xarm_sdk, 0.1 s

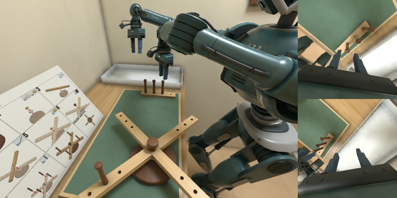R 581 -288 230, 0 21 -98, 78 -61 -13, 54. L 405 -143 146, -1 0 -100, 53 -85 -1, 38. Base. Camera 363 548 474, 14 -81 -57, -99 -16 -2
right.set_servo_cartesian([581.2, -288.2, 229.8, -172.4, -9.1, 51.1])
right.set_gripper_position(415)
left.set_servo_cartesian([405.4, -142.7, 145.5, -179.7, 0.2, 31.8])
left.set_gripper_position(297)
base.move(0.0, 0.0, 0.0)

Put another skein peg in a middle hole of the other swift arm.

right.set_servo_cartesian([581.3, -287.8, 230.0, -172.4, -9.1, 51.1])
left.set_servo_cartesian([405.4, -141.9, 141.6, -179.7, 0.2, 31.9])
base.move(0.2, 0.2, 0.0)
